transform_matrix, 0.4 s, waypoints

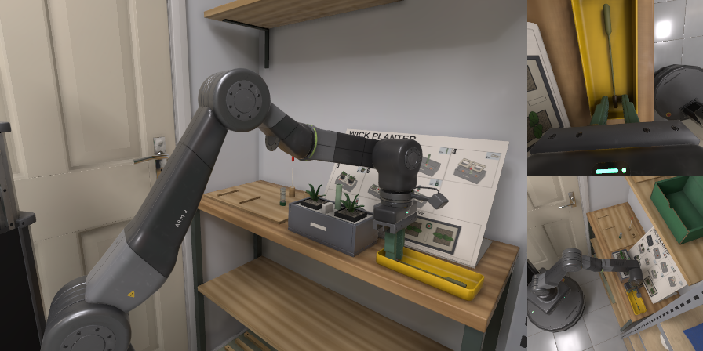R 575 327 17, 6 -4 -100, -57 -82 0, 24. Base. Camera 428 -360 357, -21 95 -24, 98 22 1
matrix: 0.821 -0.569 0.057 0.575 -0.567 -0.823 -0.040 0.327 0.070 0.000 -0.998 0.017; gripper: 0.024
base: 0.000 0.000 0.000

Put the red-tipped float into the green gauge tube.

matrix: 0.651 -0.759 -0.006 0.550 -0.748 -0.643 0.162 0.360 -0.127 -0.101 -0.987 0.159
